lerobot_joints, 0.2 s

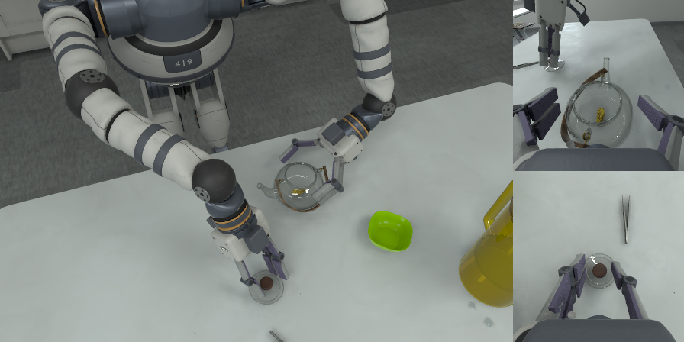R joints 116 0 74 42 98 53 -166, 652 20 43, 43 25 -87, 50 -87 0, 44. L joints 148 14 -12 99 75 -67 -158, 470 154 56, 22 -84 -49, -97 -21 -9, 120. Torso joints 380. Camera 919 -94 744, -58 20 -79, 32 95 0
{"right_j1.pos": 116.4, "right_j2.pos": -0.3, "right_j3.pos": 73.8, "right_j4.pos": 42.3, "right_j5.pos": 98.2, "right_j6.pos": 53.3, "right_j7.pos": -166.2, "right_grip.pos": 37, "left_j1.pos": 147.7, "left_j2.pos": 13.8, "left_j3.pos": -12.4, "left_j4.pos": 98.9, "left_j5.pos": 74.8, "left_j6.pos": -67.3, "left_j7.pos": -158.4, "left_grip.pos": 100, "t1.pos": 380.0}

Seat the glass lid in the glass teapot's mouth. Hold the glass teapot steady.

{"right_j1.pos": 116.4, "right_j2.pos": -0.3, "right_j3.pos": 73.8, "right_j4.pos": 42.3, "right_j5.pos": 98.2, "right_j6.pos": 53.3, "right_j7.pos": -166.2, "right_grip.pos": 16, "left_j1.pos": 147.7, "left_j2.pos": 13.8, "left_j3.pos": -12.4, "left_j4.pos": 98.9, "left_j5.pos": 74.7, "left_j6.pos": -67.3, "left_j7.pos": -158.4, "left_grip.pos": 86, "t1.pos": 380.0}
